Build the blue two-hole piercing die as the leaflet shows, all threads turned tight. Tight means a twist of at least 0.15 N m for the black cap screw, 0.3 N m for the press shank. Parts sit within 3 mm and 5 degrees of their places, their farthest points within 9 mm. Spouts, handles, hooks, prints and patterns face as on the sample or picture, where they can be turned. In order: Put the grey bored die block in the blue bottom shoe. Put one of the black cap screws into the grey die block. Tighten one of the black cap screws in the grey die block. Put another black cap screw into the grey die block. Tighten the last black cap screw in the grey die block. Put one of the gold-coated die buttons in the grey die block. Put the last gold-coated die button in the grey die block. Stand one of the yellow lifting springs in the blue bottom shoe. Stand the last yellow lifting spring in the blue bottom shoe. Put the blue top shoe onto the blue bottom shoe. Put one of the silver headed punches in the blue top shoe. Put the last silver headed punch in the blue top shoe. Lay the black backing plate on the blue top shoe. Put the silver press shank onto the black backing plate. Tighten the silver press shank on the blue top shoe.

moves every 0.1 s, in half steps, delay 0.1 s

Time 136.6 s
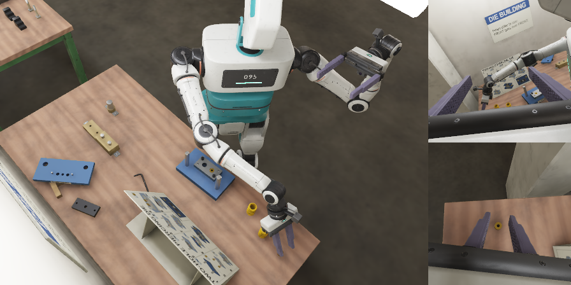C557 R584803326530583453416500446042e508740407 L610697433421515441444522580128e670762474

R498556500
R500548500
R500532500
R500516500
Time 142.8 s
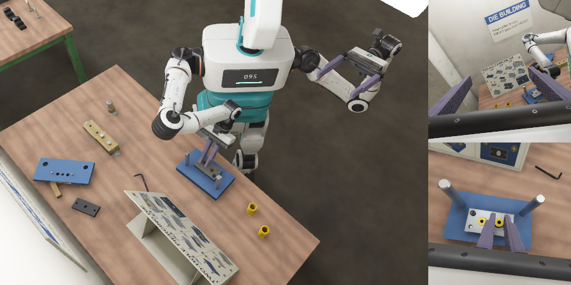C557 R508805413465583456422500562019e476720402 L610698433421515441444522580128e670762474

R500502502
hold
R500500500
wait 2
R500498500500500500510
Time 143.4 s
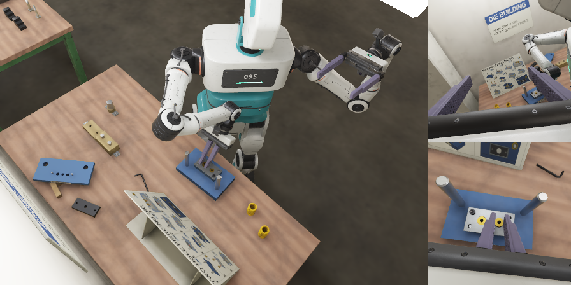C557 R508806413465583456422500562019e476720402 L610698432421515441444522580128e670762474

hold
hold
hold
hold
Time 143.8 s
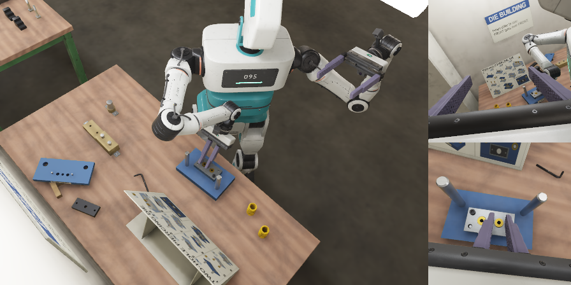C557 R508806413465583456422500562029e476720402 L610698433421515441444522580128e670762474

hold
R500498500
R500486500
R500474500502500498500
R500480502512500492500
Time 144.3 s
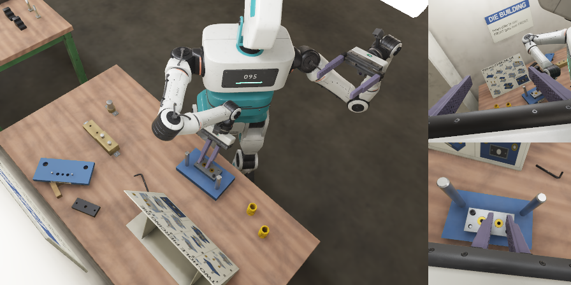C557 R508805413465583456422500562029e476719402 L610698432421515441444522580128e670762474

R501494504521500483471
R502502502528500478500
R504506503528500476500
R504506503528500476500
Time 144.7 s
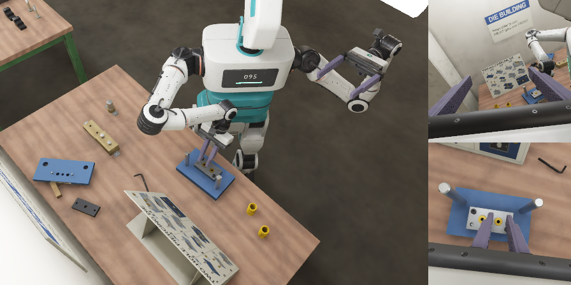C557 R508802414475592469422500562029e461716406 L610698433421515441444522580128e670762474

R503504505528500476500
R503504505528500478500
R503504505526500480500
R504502503519500483500
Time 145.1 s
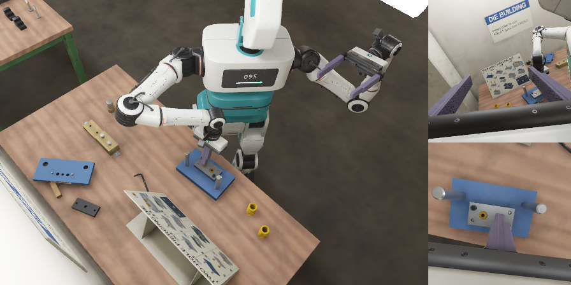C557 R509803415492599489422500562000e442718414 L610697433421515441444522580128e670762474

R502502500512500490500
R500510500505500495500
R500518502502500498500
R500524502e503506496
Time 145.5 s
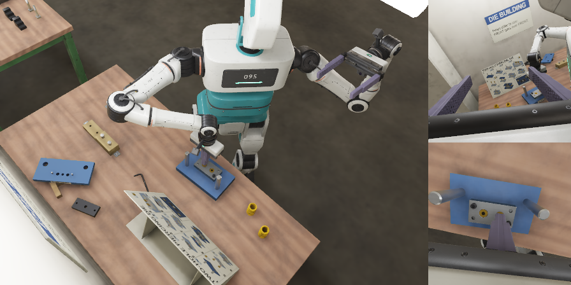C557 R510804415501600500422501562000e436720418 L610698433421515441444522580128e670762474

R500524500e507506495
R500522498e503506496
R500522500
R500528500
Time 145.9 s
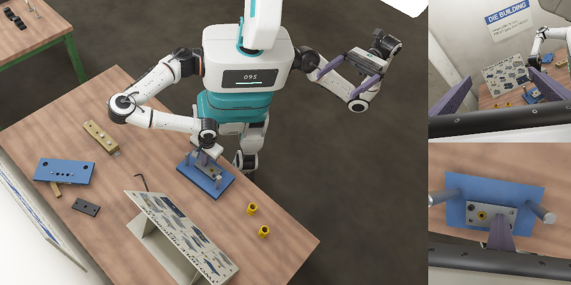C557 R510809415500600500422500562000e437722418 L610697433421515441444522580128e670762474

R500534500
hold
hold
R500524500
R500512500
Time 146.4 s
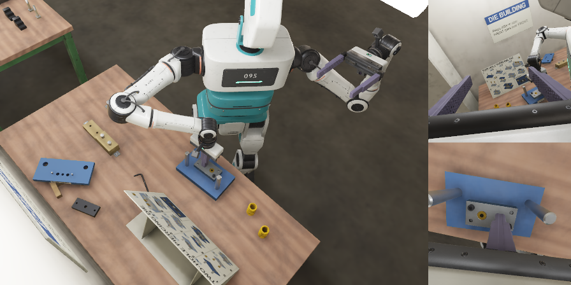C557 R510809415500600500422500562000e437722417 L610698433421515441444522580128e670763474

R500488500
R500464500
R500458500
R500470500
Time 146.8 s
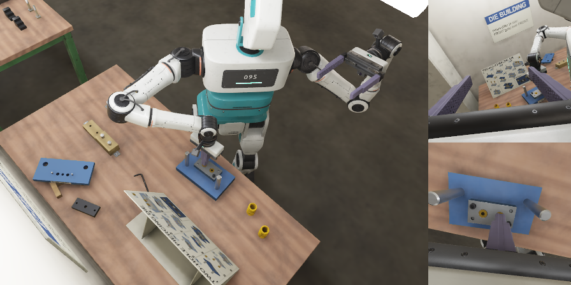C557 R510804415500600500422500562000e436720418 L610698432421515441444522580128e670762474

R500486500
R500494500
hold
hold
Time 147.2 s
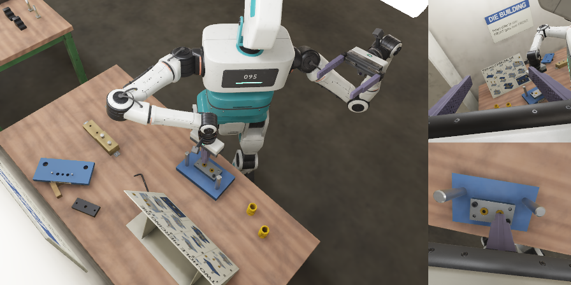C557 R509801415500600500422500562000e436718419 L610697432421515441444522580128e670762474

B500500501
B500500509
B500500521
B500500526
B500500517
